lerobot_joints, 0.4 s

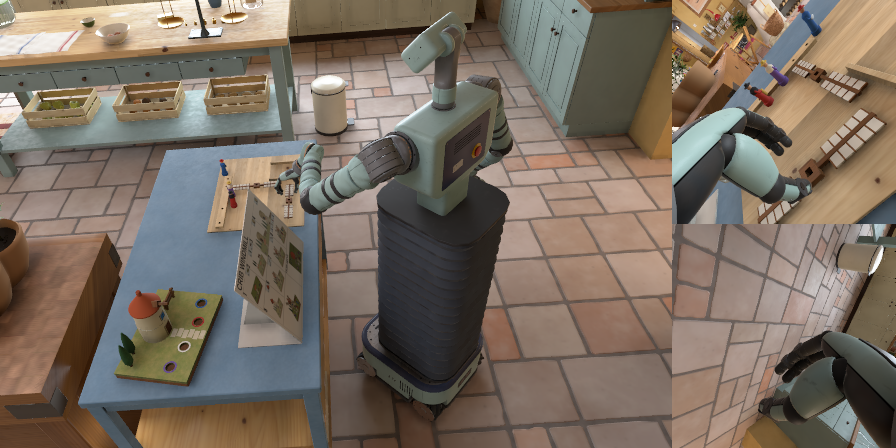R joints -10 30 -11 52 -15 -48 45, 142 -598 656, -50 -61 -61, 86 -35 -36, 30, tips 13 18 105, 17 61 105, 4 60 106. L joints 41 22 -48 77 40 -110 128, 533 179 897, 4 5 -100, -71 -70 -6, 39, tips 12 -13 105, 18 -65 105, 3 -65 105. Torso joints 377. Base. Camera -687 1109 2134, 53 -50 -68, -73 -68 -6
{"right_j1.pos": -9.7, "right_j2.pos": 30.2, "right_j3.pos": -10.7, "right_j4.pos": 51.5, "right_j5.pos": -15.2, "right_j6.pos": -47.9, "right_j7.pos": 45.2, "right_grip.pos": 37, "right_thumb_x.pos": 12.8, "right_thumb_y.pos": 17.9, "right_thumb_z.pos": 104.6, "right_index_x.pos": 17.4, "right_index_y.pos": 60.8, "right_index_z.pos": 105.1, "right_middle_x.pos": 3.7, "right_middle_y.pos": 60.1, "right_middle_z.pos": 105.6, "left_j1.pos": 41.2, "left_j2.pos": 22.4, "left_j3.pos": -48.1, "left_j4.pos": 77.0, "left_j5.pos": 39.7, "left_j6.pos": -110.3, "left_j7.pos": 127.8, "left_grip.pos": 49, "left_thumb_x.pos": 12.5, "left_thumb_y.pos": -13.2, "left_thumb_z.pos": 104.5, "left_index_x.pos": 18.2, "left_index_y.pos": -65.2, "left_index_z.pos": 105.1, "left_middle_x.pos": 3.3, "left_middle_y.pos": -65.4, "left_middle_z.pos": 105.5, "t1.pos": 376.6, "forward.pos": 0.0, "left.pos": 0.0, "turn_left.pos": 0.0}

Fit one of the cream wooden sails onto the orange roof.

{"right_j1.pos": -9.7, "right_j2.pos": 30.2, "right_j3.pos": -10.8, "right_j4.pos": 51.4, "right_j5.pos": -15.2, "right_j6.pos": -47.9, "right_j7.pos": 45.2, "right_grip.pos": 37, "right_thumb_x.pos": 12.8, "right_thumb_y.pos": 18.0, "right_thumb_z.pos": 104.6, "right_index_x.pos": 17.3, "right_index_y.pos": 60.0, "right_index_z.pos": 105.1, "right_middle_x.pos": 3.7, "right_middle_y.pos": 60.2, "right_middle_z.pos": 105.6, "left_j1.pos": 40.9, "left_j2.pos": 22.8, "left_j3.pos": -48.1, "left_j4.pos": 77.3, "left_j5.pos": 39.5, "left_j6.pos": -109.8, "left_j7.pos": 127.6, "left_grip.pos": 49, "left_thumb_x.pos": 12.5, "left_thumb_y.pos": -13.0, "left_thumb_z.pos": 104.5, "left_index_x.pos": 18.1, "left_index_y.pos": -65.0, "left_index_z.pos": 105.2, "left_middle_x.pos": 3.3, "left_middle_y.pos": -65.5, "left_middle_z.pos": 105.5, "t1.pos": 376.6, "forward.pos": 0.0, "left.pos": -0.1, "turn_left.pos": 0.0}
